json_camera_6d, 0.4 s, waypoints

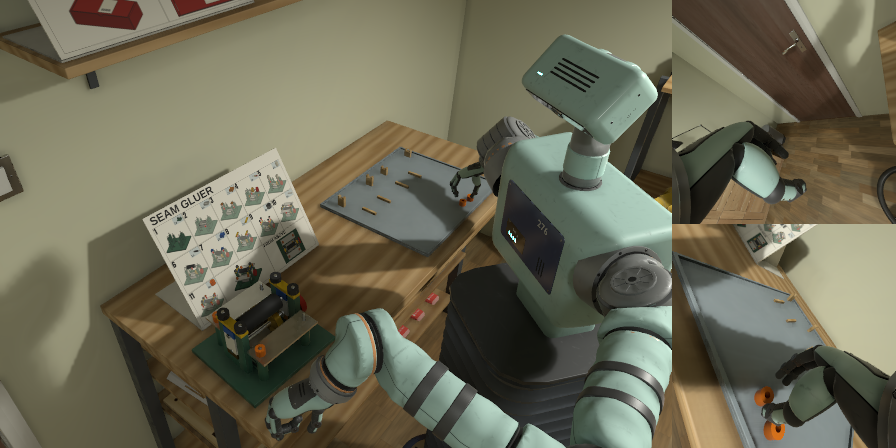R 397 -93 1666, 0 79 61, -96 -17 22, 34, tips 13 16 105, 20 62 106, 6 63 105. L -58 294 766, 0 80 61, 97 -14 18, 20, tips 13 -16 104, 12 -62 105, 5 -36 62. Base. Camera 992, 0 -79 -61
{"right": {"position": [0.397, -0.093, 1.666], "rotation": [-0.280, 0.587, -0.760, -0.960, -0.171, 0.222], "gripper": 0.034, "thumb": [0.013, 0.016, 0.105], "index": [0.020, 0.062, 0.106], "middle": [0.006, 0.063, 0.105]}, "left": {"position": [-0.058, 0.294, 0.766], "rotation": [-0.229, -0.588, 0.776, 0.973, -0.142, 0.179], "gripper": 0.020, "thumb": [0.013, -0.016, 0.104], "index": [0.012, -0.062, 0.105], "middle": [0.005, -0.036, 0.062]}, "base": [0.000, 0.000, 0.000]}

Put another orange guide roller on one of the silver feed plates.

{"right": {"position": [0.395, -0.072, 1.683], "rotation": [-0.281, 0.588, -0.759, -0.960, -0.170, 0.223], "gripper": 0.034, "thumb": [0.013, 0.016, 0.105], "index": [0.020, 0.063, 0.105], "middle": [0.006, 0.063, 0.105]}, "left": {"position": [-0.058, 0.294, 0.766], "rotation": [-0.229, -0.589, 0.775, 0.973, -0.143, 0.179], "gripper": 0.020, "thumb": [0.013, -0.016, 0.104], "index": [0.012, -0.062, 0.105], "middle": [0.005, -0.036, 0.062]}, "base": [0.000, 0.000, 0.000]}
